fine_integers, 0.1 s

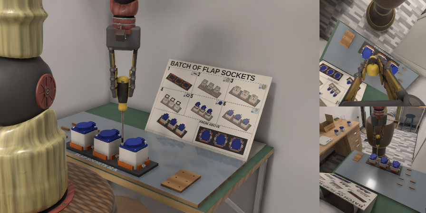R 507 172 257, 0 0 -100, -59 80 0, 31. Camera -309 -507 559, 79 53 -31, 57 -82 5
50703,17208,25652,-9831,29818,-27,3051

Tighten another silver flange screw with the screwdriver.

50633,17245,25583,-16874,26489,-24,2159
